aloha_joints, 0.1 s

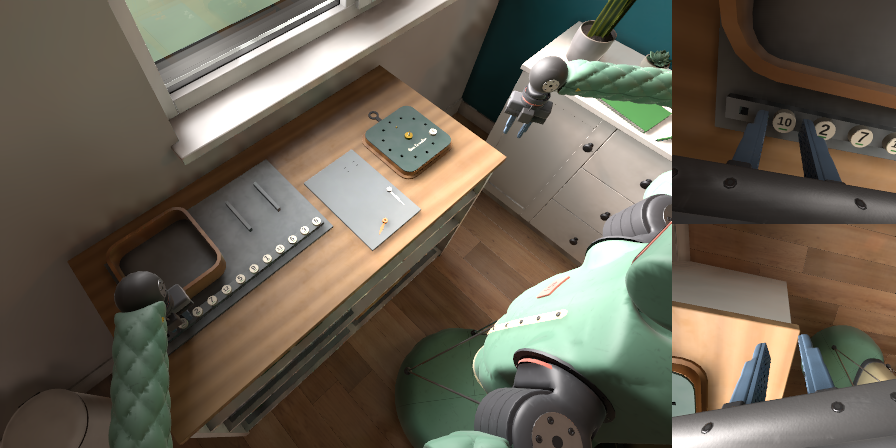R joints 99 98 -97 136 -90 92 107, 455 -511 90, 0 0 -100, -94 -34 0, 30. L joints 101 71 -107 101 -88 82 25, 729 531 44, 0 -1 -100, -8 -100 1, 33. Torso joints 525. Base. Camera 303 452 968, 32 -36 -88, -73 -69 1
[1.756, 1.246, -1.871, 1.771, -1.532, 1.431, 0.432, 0.30, 1.731, 1.719, -1.701, 2.365, -1.571, 1.600, 1.874, 0.28, 0.525, 0.000, 0.000, 0.000]

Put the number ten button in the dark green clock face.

[1.755, 1.245, -1.870, 1.775, -1.533, 1.430, 0.437, 0.30, 1.731, 1.719, -1.701, 2.366, -1.571, 1.600, 1.874, 0.28, 0.525, 0.000, 0.000, 0.000]
